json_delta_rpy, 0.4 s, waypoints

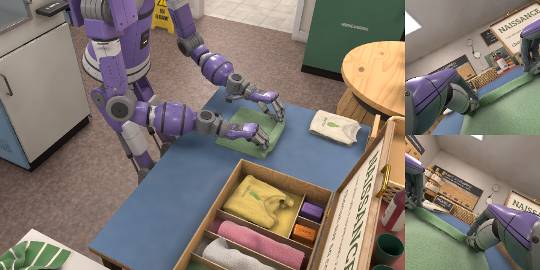R 563 -75 827, 68 18 -71, 72 5 70, 0, tips 17 42 123, 21 58 126, 4 55 125, -12 51 121. L 562 89 828, 69 -18 -71, -71 4 -70, 0, tips 18 -43 124, 22 -58 127, 4 -52 125, -12 -50 122. Base. Camera 787 -1004 1699, -33 67 -66, 89 45 0

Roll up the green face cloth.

{"right": {"position": {"x": -2.7, "y": 0.9, "z": 2.0}, "rotation": {"roll": -0.1, "pitch": 8.3, "yaw": 0.9}, "grip": 0.09, "thumb": {"thumb_x": -3.4, "thumb_y": -8.5, "thumb_z": 1.7}, "index": {"index_x": 0.0, "index_y": -1.0, "index_z": -1.0}, "middle": {"middle_x": 0.1, "middle_y": 4.1, "middle_z": 0.1}, "ring": {"ring_x": 0.0, "ring_y": 7.6, "ring_z": 1.0}}, "left": {"position": {"x": -1.8, "y": -0.9, "z": 2.0}, "rotation": {"roll": 0.0, "pitch": 8.5, "yaw": -1.2}, "grip": 0.09, "thumb": {"thumb_x": -4.7, "thumb_y": 9.7, "thumb_z": 1.0}, "index": {"index_x": -0.5, "index_y": 1.3, "index_z": -2.2}, "middle": {"middle_x": -0.1, "middle_y": -7.7, "middle_z": 0.7}, "ring": {"ring_x": 0.0, "ring_y": -7.7, "ring_z": 0.0}}, "base": {"forward": 0.2, "left": -0.1, "turn_left": 0.0}}
